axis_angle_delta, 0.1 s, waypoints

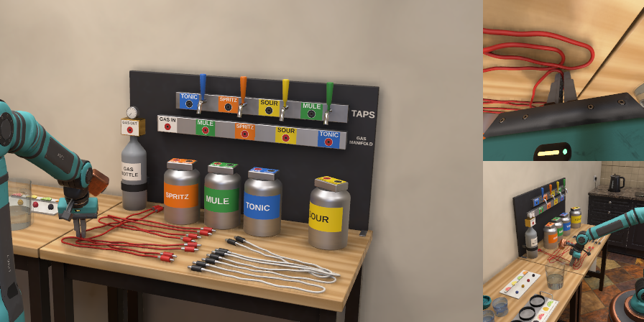R 603 -32 797, 34 4 -94, -14 99 0, 5. Camera -1212 -557 1493, 97 2 -24, 3 -100 3

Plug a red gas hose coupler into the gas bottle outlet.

position: -0.1 0.0 0.1; gripper: 0.0
